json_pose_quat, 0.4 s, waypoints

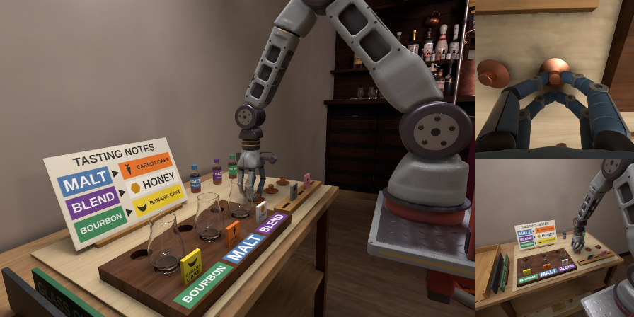R 756 18 36, 1 0 -100, 3 100 0, 14, tips 18 -15 147, 18 16 146, -18 6 143, -18 -6 143. Base. Camera 361 754 336, 51 -84 -21, -86 -51 -3
{"arm": {"position": [0.756, 0.018, 0.036], "rotation": [0.003, 0.017, 1.000, 0.001], "gripper": 0.014, "thumb": [0.018, -0.015, 0.147], "index": [0.018, 0.016, 0.146], "middle": [-0.018, 0.006, 0.143], "ring": [-0.018, -0.006, 0.143]}, "base": [0.000, 0.000, 0.000]}

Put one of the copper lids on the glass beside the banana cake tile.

{"arm": {"position": [0.763, 0.046, 0.076], "rotation": [0.004, 0.017, 1.000, 0.004], "gripper": 0.000, "thumb": [0.018, -0.001, 0.141], "index": [0.018, -0.005, 0.138], "middle": [-0.018, -0.005, 0.138], "ring": [-0.018, 0.005, 0.138]}, "base": [0.001, 0.000, 0.000]}
